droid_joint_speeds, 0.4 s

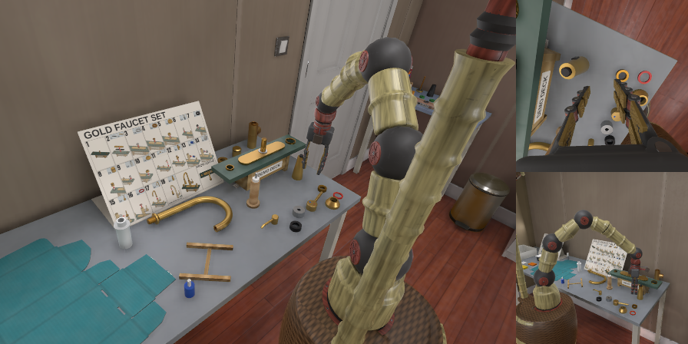R joints 39 19 26 86 1 49 -156, 504 -378 108, 1 0 -100, -89 -45 -1, 51. Torso joints 115. Base. Camera -109 563 818, 57 -59 -57, -67 -74 9

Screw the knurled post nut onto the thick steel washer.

[0.21, 0.07, 0.10, 0.03, -0.01, -0.20, -0.02, 0.62, 0.000, 0.000, 0.000, 0.000]
